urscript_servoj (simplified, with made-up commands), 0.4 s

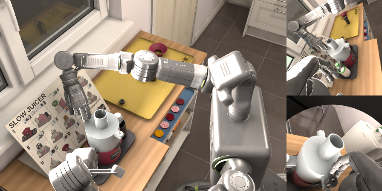R joints 107 2 -83 21 124 -108 -93, 584 -58 1024, 0 -1 -100, -53 85 0, 34, tips 15 22 124, 24 71 125, 6 71 126, -10 40 66, -21 39 59. L joints 102 49 -48 82 114 -107 -31, 461 262 1153, 0 -1 -100, -20 98 -1, 32, tips 15 -23 124, 24 -70 125, 6 -70 125, -10 -40 66, -22 -39 59. Torso joints 221. Base. Camera 261 667 1957, 8 -67 -74, -99 -13 0
right: servoj([1.8598, 0.0368, -1.4401, 0.3602, 2.1660, -1.8868, -1.6259])
right: rq_move(166)
right: set_thumb([0.015, 0.022, 0.124])
right: set_index([0.024, 0.071, 0.125])
right: set_middle([0.006, 0.071, 0.126])
right: set_ring([-0.010, 0.040, 0.066])
right: set_little([-0.021, 0.039, 0.059])
left: servoj([1.7798, 0.8615, -0.8382, 1.4270, 1.9879, -1.8606, -0.5481])
left: rq_move(171)
left: set_thumb([0.015, -0.023, 0.124])
left: set_index([0.024, -0.070, 0.125])
left: set_middle([0.006, -0.070, 0.125])
left: set_ring([-0.010, -0.040, 0.066])
left: set_little([-0.022, -0.039, 0.059])
set_torso([0.221])
set_base([0.000, 0.000, 0.0000])

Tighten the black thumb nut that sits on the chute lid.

right: servoj([1.8598, 0.0375, -1.4402, 0.3614, 2.1661, -1.8863, -1.6253])
right: rq_move(236)
right: set_thumb([0.015, 0.032, 0.124])
right: set_index([0.024, 0.060, 0.125])
right: set_middle([0.007, 0.064, 0.126])
right: set_ring([-0.010, 0.040, 0.065])
left: rq_move(170)
left: set_little([-0.021, -0.039, 0.059])
set_base([0.000, 0.000, 0.0003])
